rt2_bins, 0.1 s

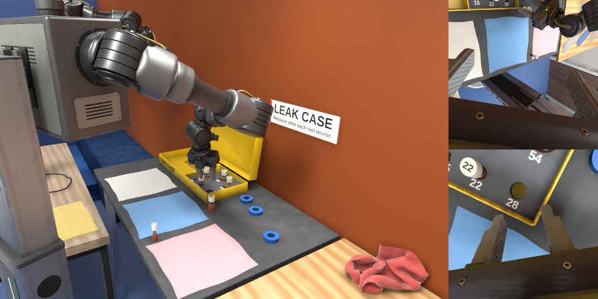R 489 -126 911, 33 11 -94, 31 -95 0, 42. L 536 176 1256, -16 -63 -76, -47 -63 62, 110. Base. Camera -350 -877 1427, 74 59 -34, 63 -78 1

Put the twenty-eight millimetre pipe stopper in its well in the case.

0 120 116 125 128 128 130 157 128 128 128 128 128 128 0 128 128 128
